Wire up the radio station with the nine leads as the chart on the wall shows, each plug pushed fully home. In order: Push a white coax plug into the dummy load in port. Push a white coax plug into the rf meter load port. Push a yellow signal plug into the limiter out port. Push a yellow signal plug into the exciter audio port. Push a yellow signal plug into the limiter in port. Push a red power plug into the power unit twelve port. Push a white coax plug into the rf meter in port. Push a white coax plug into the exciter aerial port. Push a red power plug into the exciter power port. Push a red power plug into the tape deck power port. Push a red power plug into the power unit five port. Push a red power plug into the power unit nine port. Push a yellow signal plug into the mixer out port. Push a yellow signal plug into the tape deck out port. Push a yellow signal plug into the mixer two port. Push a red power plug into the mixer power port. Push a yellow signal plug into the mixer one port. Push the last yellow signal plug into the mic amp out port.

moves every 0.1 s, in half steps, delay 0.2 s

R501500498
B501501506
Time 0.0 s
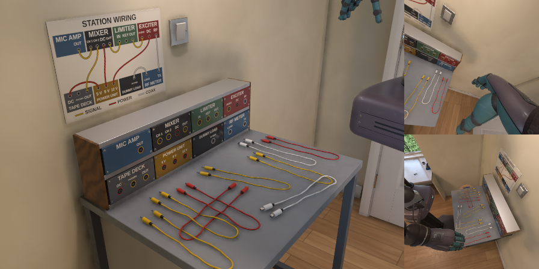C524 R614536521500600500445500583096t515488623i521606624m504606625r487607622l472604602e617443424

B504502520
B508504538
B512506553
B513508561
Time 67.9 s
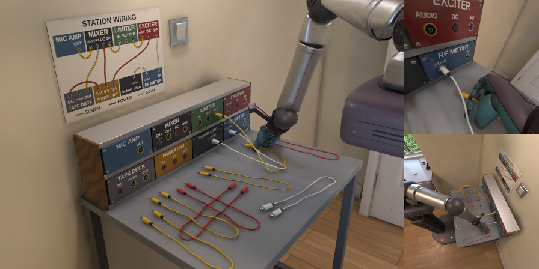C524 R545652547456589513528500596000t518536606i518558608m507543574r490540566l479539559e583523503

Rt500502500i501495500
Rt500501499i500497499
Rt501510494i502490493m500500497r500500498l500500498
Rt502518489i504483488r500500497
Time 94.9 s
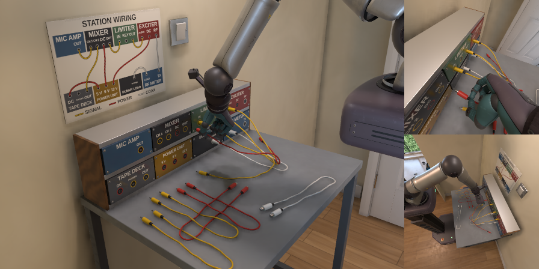C524 R499626503453588505561528574000t517538607i520552609m507545563r489543556l478542551e552495479

R484594510t502515491i502486490
R474568515t502517489i503484488
R474542515t503519488i504482486
R484520510i504483487
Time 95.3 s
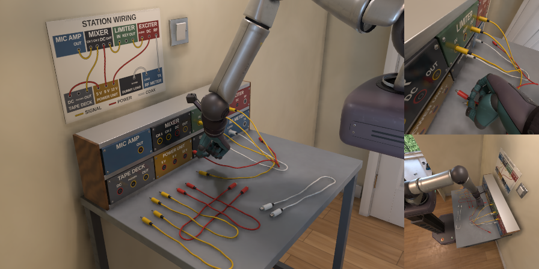C524 R496641504452587503560531574000t517538606i519552608m507545563r489543556l478542551e547510482

Rt502514492i503487491m500500499r500501499
Rt501511494i502490493
hold
Rt502511494
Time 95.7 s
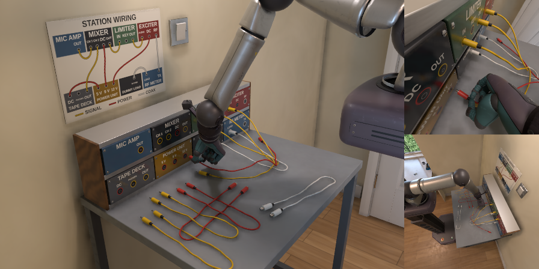C524 R493643505451587503560531574000t517538607i519552609m507545562r490544555l478542551e546514482

hold
hold
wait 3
R500500506497488497500
R498500512495478496500
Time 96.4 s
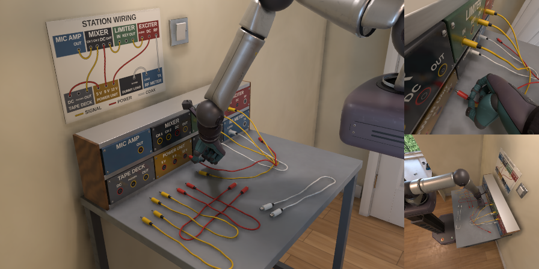C524 R494643505451587503560531574000t517538607i520552609m507545562r490544555l478542550e546514482

R497500513495480496500
R495500512
R494500508498494499500
R494498508
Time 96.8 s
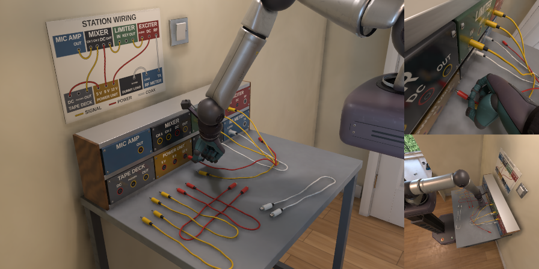C524 R493644507453588497554531578000t517538607i520552609m507545562r490544555l478542550e547514483

R494498508
R495496506
R495496506
Rt502513492i502487491m500500501
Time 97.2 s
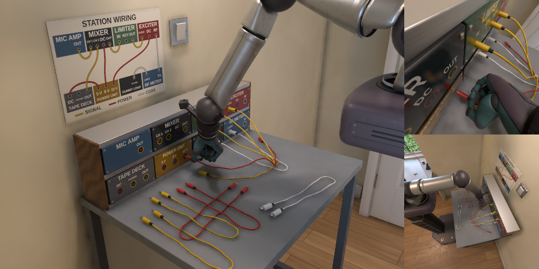C524 R492644508454589496553531579000t517538607i520552609m507545562r490544555l478542550e547514484

Rt503515491i503486490
Rt503517489i503484488
Rt503519487i504482486
Rt504521486i505481485
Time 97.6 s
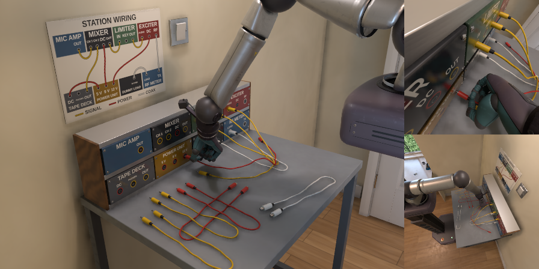C524 R492644508454589496553531579000t517538606i519552608m507545562r490544555l478542550e547515484

R496496505t504523484i505479483
R488494508
R484492510
R481490513i505479482
R481490516
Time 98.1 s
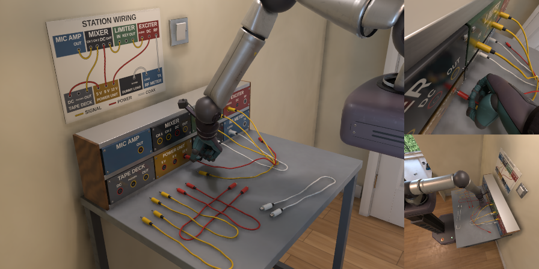C524 R491644508454589496553531579000t516538606i519552608m507545562r490544555l478542550e547515484

R479492519
hold
R486494514
hold
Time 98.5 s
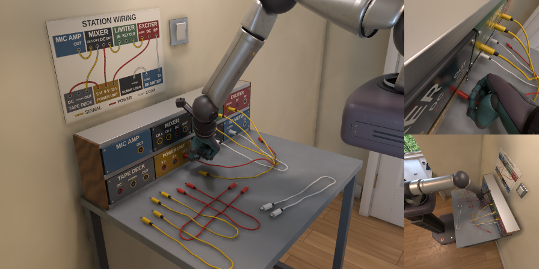C524 R490643509454589496553531579000t515538606i519552608m507545563r490544555l478542550e547516484

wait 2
R494496508t506520486i505481484m500499501r500499501l500500501
R499498504t504512493i502490492m500498504r500500503l501498502
R500498503t503498500i500505498m499500506r500498508l501497505
R500498503t502493501i499510499m499500506r500498506l501498508
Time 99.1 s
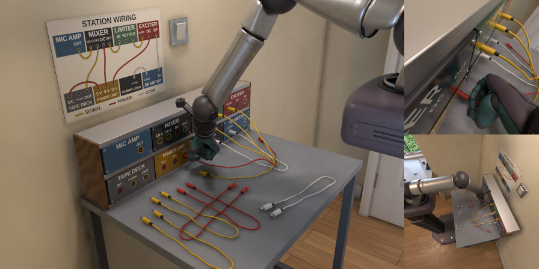C524 R490643509454589496553531579000t515538606i519552608m507545563r490543556l478542551e547516484

Ri498510500m500500506r500499504
Rt502494500i498508501m500500504r500500502
Rt500498500i499502501r500500502
R505494497m500500502r500500502
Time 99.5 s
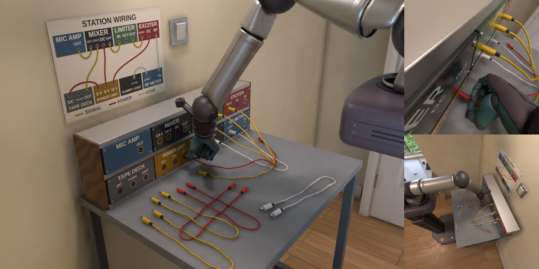C524 R489643510454588496553531579006t517532607i518562608m506544571r490541563l479539559e547515484

R515480497t500501500i500499500
R525460495r500499501
R533434492502492501500m500500501r500499501
R536414486504482501500
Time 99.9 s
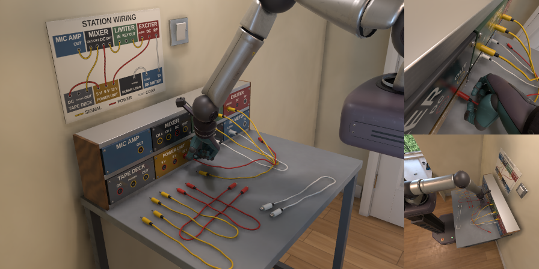C524 R490642510454589496553531579007t517531607i518563608m506544573r490541565l479539559e548513484

R529396488507470498500m500500501
R522388490510462498500
R523398483511456499500e547406485
R533418470511454499500
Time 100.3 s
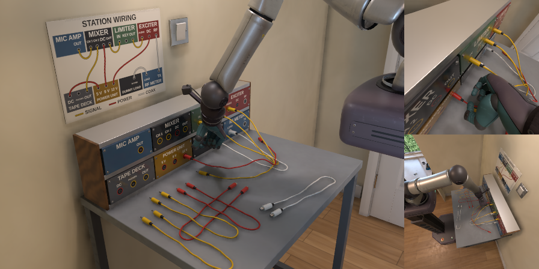C524 R495628508454589494544529585007t518532606i518563608m506544574r490540566l479539559e554497482

R553448453511454499500
R570476439510454501500
R584502427512454502500e561492531
R587518419510454503500e566518549
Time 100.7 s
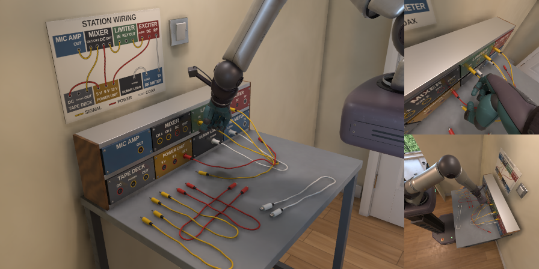C524 R501615503457590488521523595007t518532606i518563608m506544574r490540566l479539559e562485481

R587534416512454505500e564542560
R583542418510452506500e566560564
R583552418509452508500
R582556420509452508500
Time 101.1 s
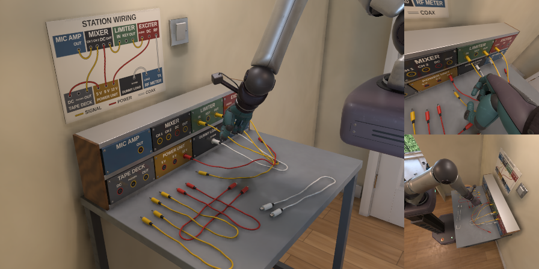C524 R517620488461590483492516598007t518532606i518563608m506544574r490540566l479539559e572490489

R582558420509454508500
R580560421509454508500
R580562421509454508500
R579564420508454509500
